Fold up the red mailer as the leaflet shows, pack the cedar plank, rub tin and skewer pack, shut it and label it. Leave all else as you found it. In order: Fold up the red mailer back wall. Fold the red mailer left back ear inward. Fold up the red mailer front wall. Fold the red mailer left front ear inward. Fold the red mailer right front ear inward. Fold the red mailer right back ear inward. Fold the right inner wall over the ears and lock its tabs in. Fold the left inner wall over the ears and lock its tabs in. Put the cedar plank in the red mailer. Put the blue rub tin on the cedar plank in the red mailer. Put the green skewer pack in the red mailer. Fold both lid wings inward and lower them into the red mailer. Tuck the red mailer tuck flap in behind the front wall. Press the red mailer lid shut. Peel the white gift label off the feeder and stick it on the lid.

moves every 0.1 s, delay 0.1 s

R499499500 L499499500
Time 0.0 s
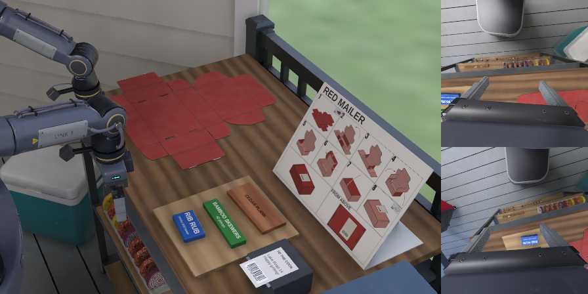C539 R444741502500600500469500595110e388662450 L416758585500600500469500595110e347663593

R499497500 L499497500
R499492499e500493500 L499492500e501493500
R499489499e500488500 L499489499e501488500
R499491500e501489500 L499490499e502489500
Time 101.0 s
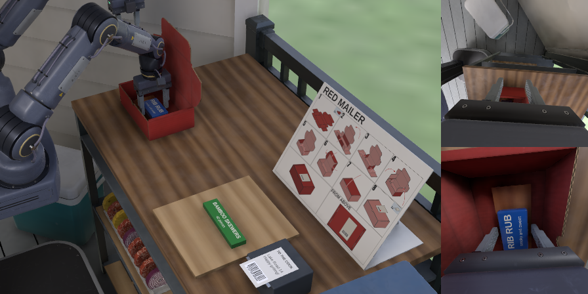C539 R449790663500600500413500452073e421685605 L425751719500600500588500547048e382676655

R498463499
R499465495
R507475478
R516487461500500500497
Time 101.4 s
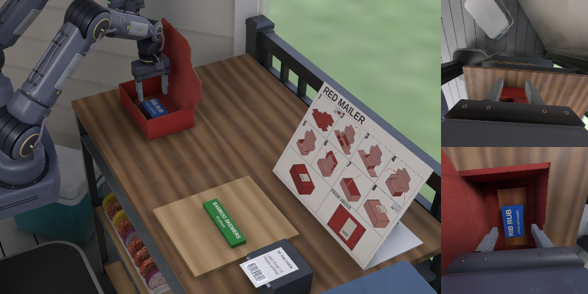C539 R449776659500600500413500451073e419678598 L425751719500600500588500547048e382676655

R523491451
R523492449
R522492450
R522492451499500500497
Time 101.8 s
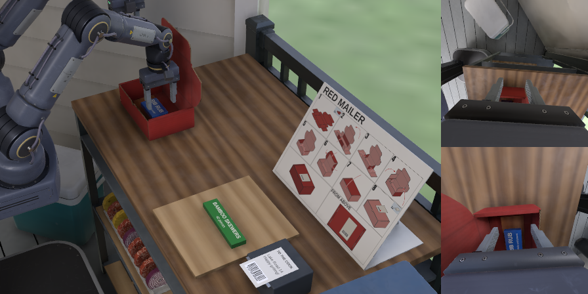C539 R459773638500600501413500451070e421673582 L425751719500600500588500547048e382676656

R521492452
R522492450
R522493451
R522495451
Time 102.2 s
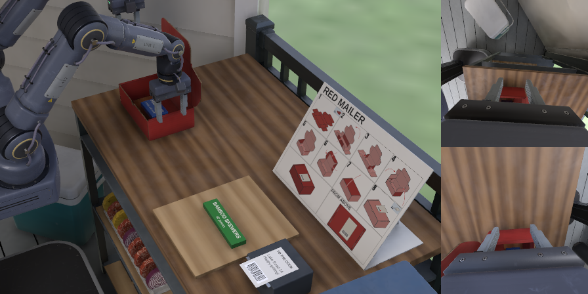C539 R468770618500600500413500451067e421670570 L425751719500600500588500547048e382676656

R522498451
R521501451
R521503451500501500500
R521504452
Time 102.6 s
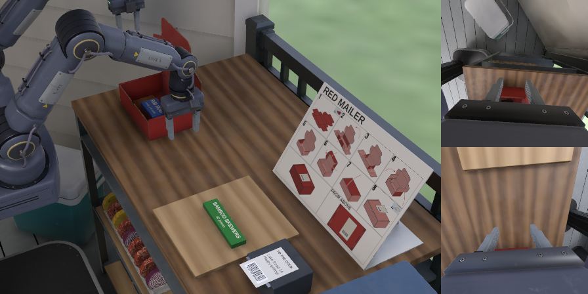C539 R478770596500600500412500452067e422670559 L425751719500600500588500547048e382676656

R521504451500501500500
R521505452e506505487
R521505451500501499500
R521505451500502499500
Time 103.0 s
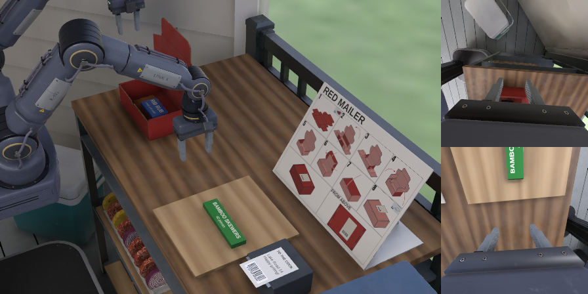C539 R487772575500600501412500453067e424672552 L425751719500600500588500547048e382676656

R521505452
R521506452499501500500
R521506453
R521505452500501500500
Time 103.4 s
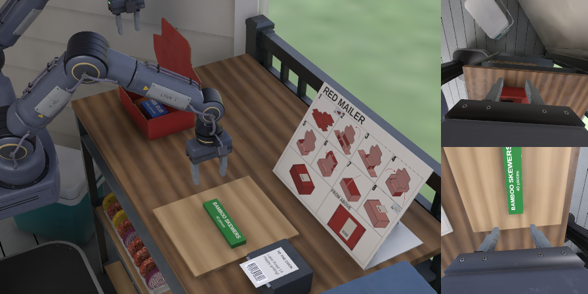C539 R497775554500600500411500455067e429677546 L425751719500600500588500547048e382676656

R521505451
R519504455500501499500
R511502471
R503500490
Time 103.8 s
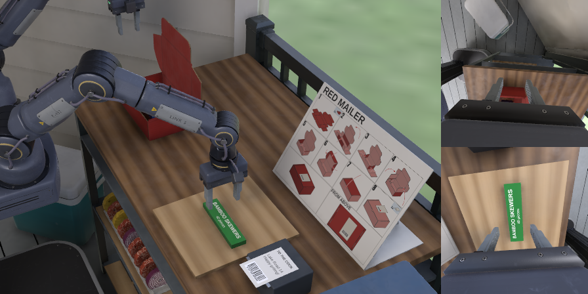C539 R504777536500600501410500456067e433684540 L425751719500600500588500547048e382676656

hold
hold
hold
hold
R499499501
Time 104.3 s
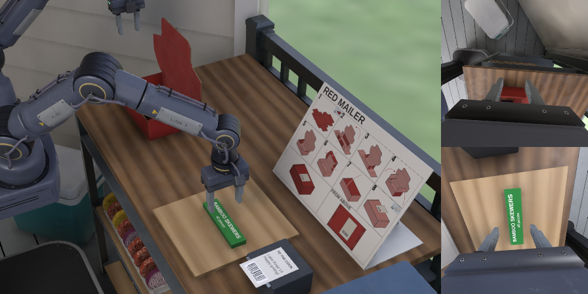C539 R504777536500600500410500456067e433684540 L425751719500600500588500547048e382676656

R499498502
hold
R498499501
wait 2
R499512500
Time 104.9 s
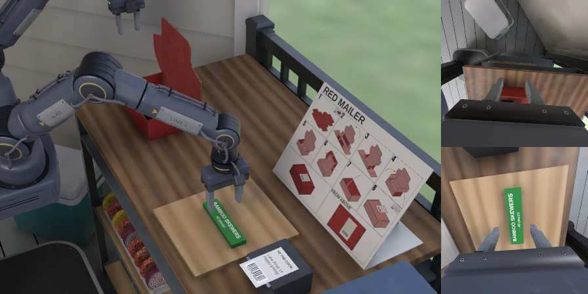C539 R504777537500600500410500456067e433684540 L425751719500600500588500547048e382676655

R499525500
R498532500
R499530500
R499522500
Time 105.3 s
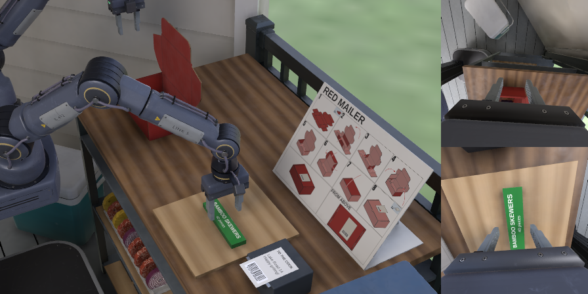C539 R504788537500600500410500456067e437689540 L425751719500600500588500547048e382676656

R499512500
R498504501
R498501501
hold
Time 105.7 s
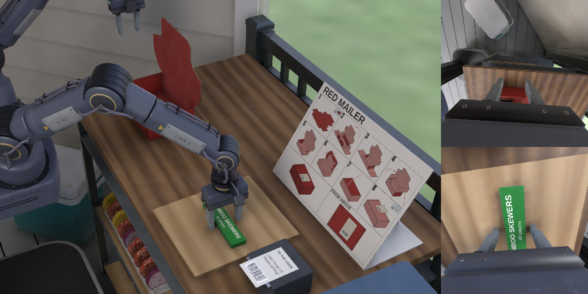C539 R504793537500600500410500456067e439691539 L425751719500600500588500547048e382676655

R499499500500500500472
hold
hold
hold
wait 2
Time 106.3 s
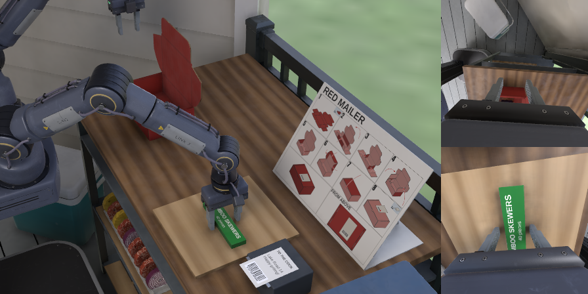C539 R504793537500600500410500456050e439691539 L425751719500600500588500547048e382676655

hold
hold
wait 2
R499475501
R497454504
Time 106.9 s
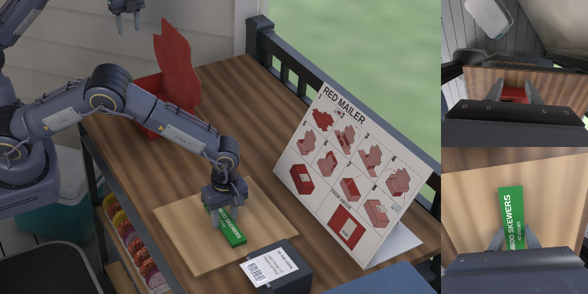C539 R504790537500600500410500456041e438689539 L425751719500600500588500547048e382676655

R491452517
R484467532
R480479543
R477488549500499500500
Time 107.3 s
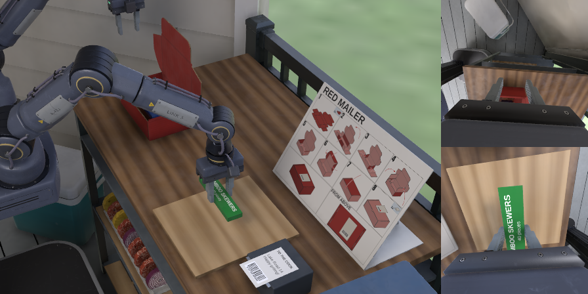C539 R499775549500600500410500456041e430679543 L425751719500600500588500547048e382676656

R476492550
R476492550500499500500
R476492550500499500500
R475492551500498501500e492490520
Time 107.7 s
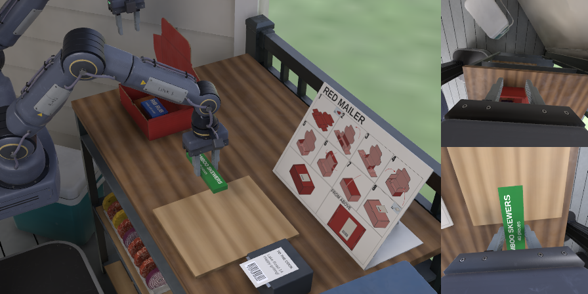C539 R490772570501600500411500454041e425673550 L425751719500600500588500547048e382676655

R476492550
R477492549500499500500
R477493548
R476492550500499500500
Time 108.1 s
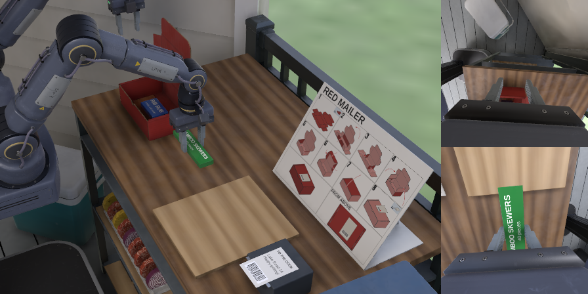C539 R480769591500600500412500453041e421669558 L425751719500600500588500547048e382676655

R475494551
R476495549
R476498549501499500500
R476499549
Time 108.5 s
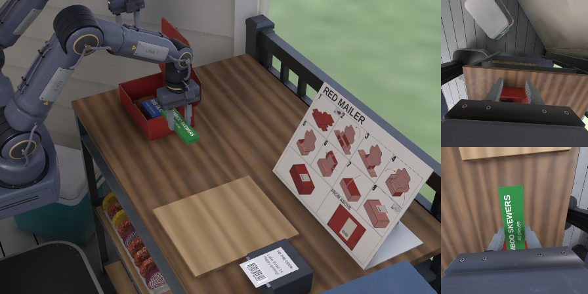C539 R470767613500600500412500452041e420669567 L425751719500600500588500547048e382676655

R475500550
R475500550
R475501550
R475501549
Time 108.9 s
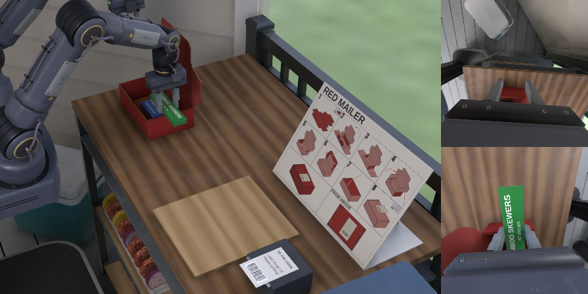C539 R460768634500600500413500451041e420670579 L425751719500600500588500547048e382676655

R474500550
R475501548500500500500
R478508546
R481518541
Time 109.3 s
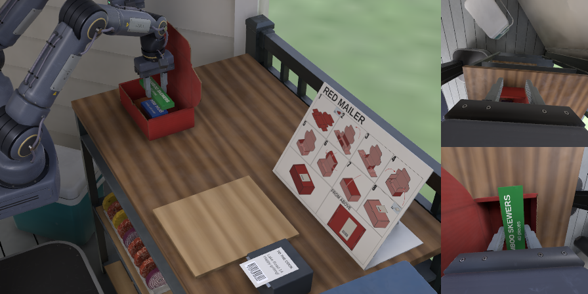C539 R450769656500600500413500452041e418675593 L425751719500600500588500547048e382676655

R490533526
R498543511e506522524
R502534502
R501516499
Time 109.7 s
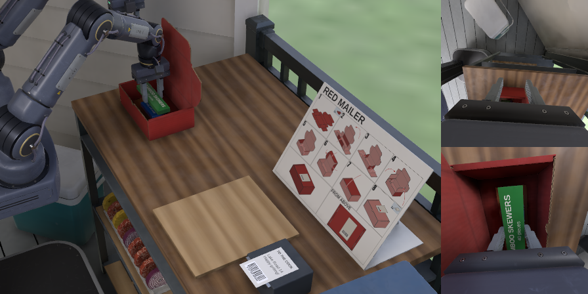C539 R448784663500600500413500452041e420683603 L425751719500600500588500547048e382676655

R500508498
R499507499500500500516
R499504499
hold
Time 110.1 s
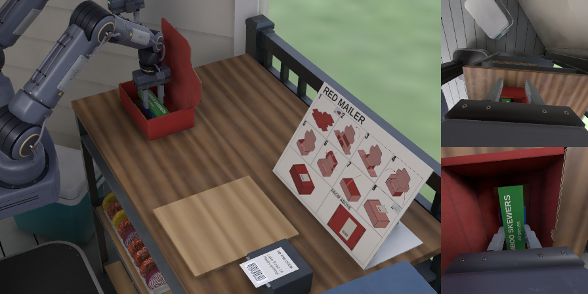C539 R448788663500600500413500452045e420685604 L425751719500600500588500547048e382676655

hold
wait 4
R500500498
hold
hold
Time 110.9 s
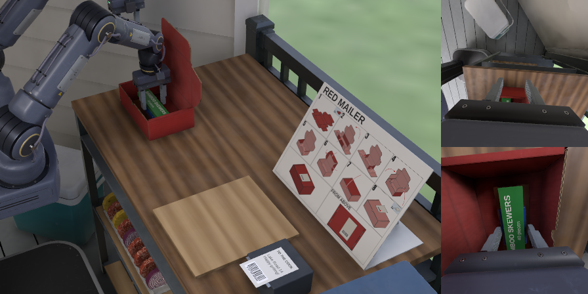C539 R448788663500600500413500452057e421684604 L425751719500600500588500547048e382676655

hold
R498477499 L513490494
R498457495500500500497 L527482488500501500500
R505455480 L534478485500502499500
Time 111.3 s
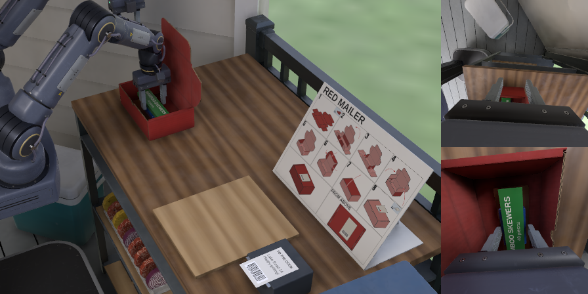C539 R448782663500600500413500451057e419680601 L429749718500600500588500547048e383678655

R512468462 L532479486500502499500
R517473455 L533478487
R518473455500500500497 L530480487500501500500
R520472457 L519488491500501500500
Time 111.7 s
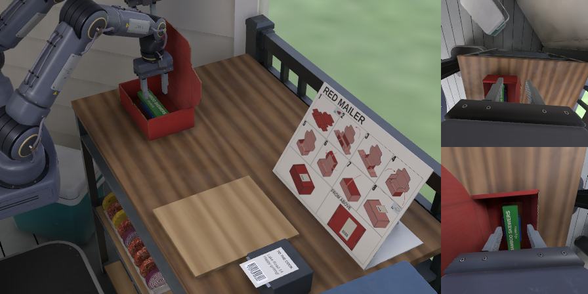C539 R453768648500600500413500452051e418671585 L443740712501600500590500545048e388682657

R522470462 L505496497
R529467471
R536466482
R541466495
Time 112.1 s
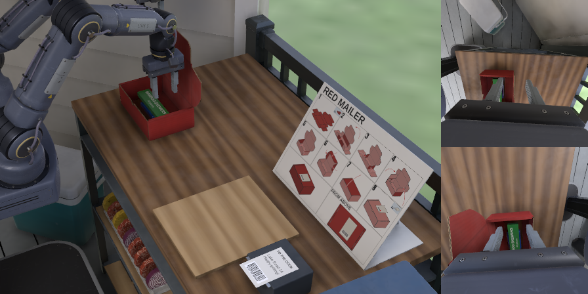C539 R465754633500600500413500451051e418669576 L446738711500600500590500544048e388683658

R542468504
R543468509
R540470509
R525481506
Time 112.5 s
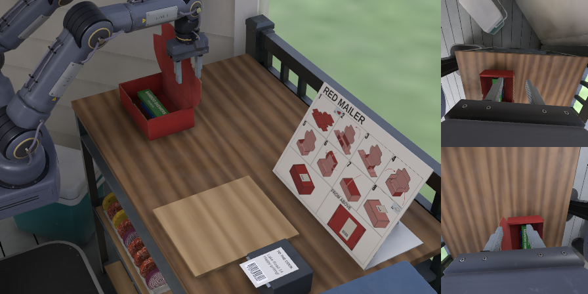C539 R483741635500600500413500451051e426677583 L447738711501600500590500544048e388683658

R507493502
hold
hold
hold
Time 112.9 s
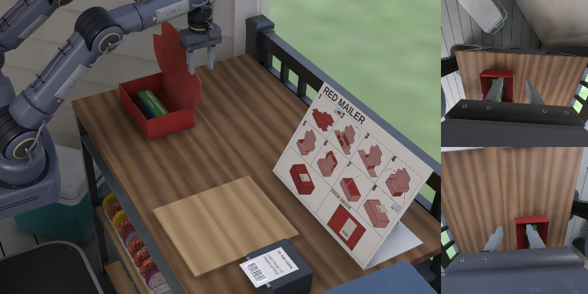C539 R487737635500600500413500451051e427679584 L446738711501600500590500544048e388683658

hold
R499500500
R498500500
R498500500
hold
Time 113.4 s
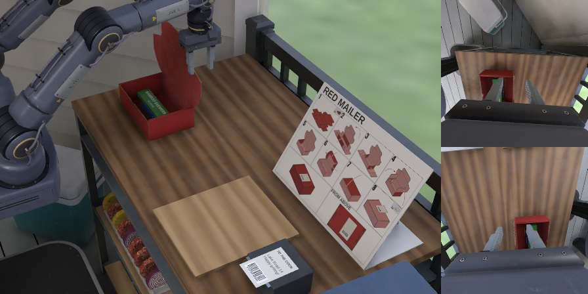C539 R487738636500600500413500451051e427679584 L447738711501600500590500544048e388683658

hold
R497518504501501499492 L501518495500499499494
R495536508501501499471 L502535492501498499474
R495538506 L501537493
R497528503500500499460 L500528497501499499460
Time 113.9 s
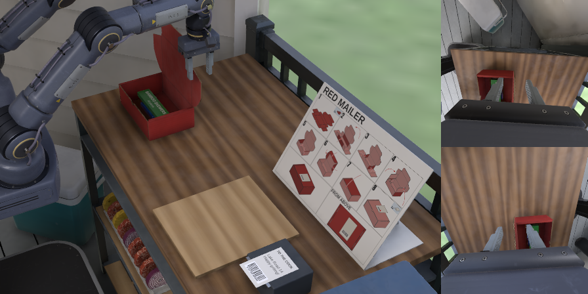C539 R486748638500600501412501452043e428680585 L447747709501600500589499545048e390685654

R498514501500500499465 L499515498500500499460
R498504500 L499505499500500500470
hold
L499499500
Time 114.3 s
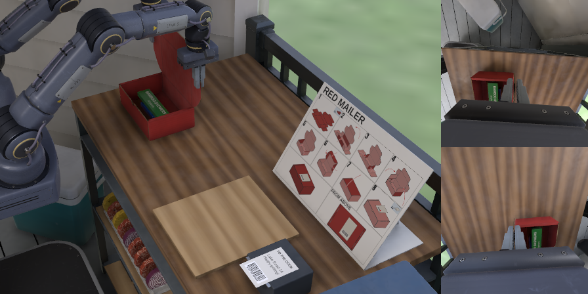C539 R486753638501600501412501452002e428680585 L448753708502600501589498546003e391686653

hold
hold
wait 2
Le496495507
Le492491512
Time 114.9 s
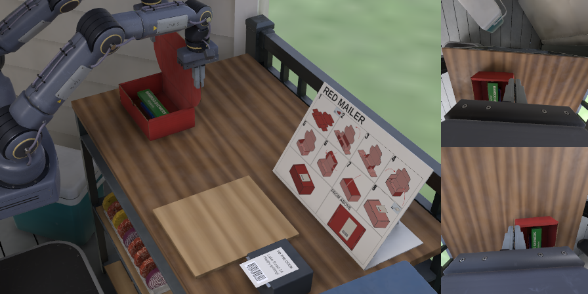C539 R486753638501600500412501452002e428680585 L448753708501600501589498546002e390685654

Le491491514
Le491492514
R497499498501505500500 L496499498500495499500e490490512
R491500496501517499500 L491499494500483498500e489488501
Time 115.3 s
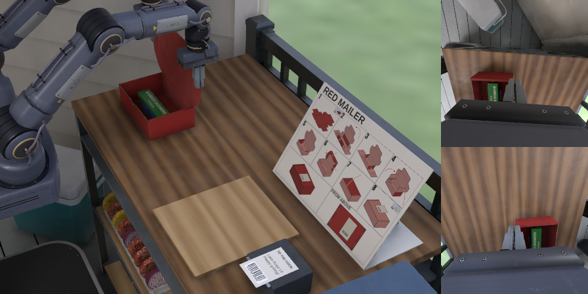C539 R486753638501600501411502454002e428680585 L447753708502600501588498548002e386680659

R485500494502528498500 L487500491499472497500
R483500495502531499500 L487500488499468497500
R483501497503532499500 L488500487499468497500
R483501499503532499500 L490500486499468497500
